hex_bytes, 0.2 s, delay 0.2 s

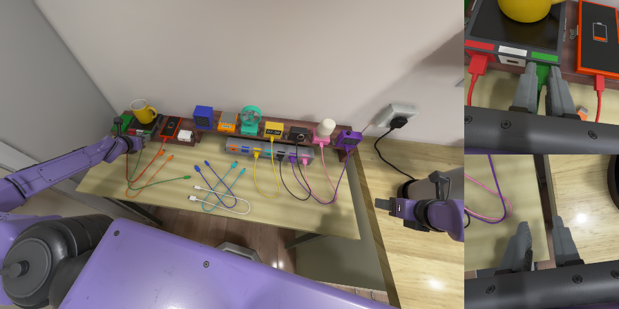R 470 531 163, 8 90 44, 99 -1 -16, 28. L -392 617 494, 12 63 77, 99 0 -16, 16. Base. Head 16 57. Camera 679, 0 84 54, 100 0 0

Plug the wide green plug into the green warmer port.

7F78027FC7FD800800B348028058087FF804809FC9800800800800800
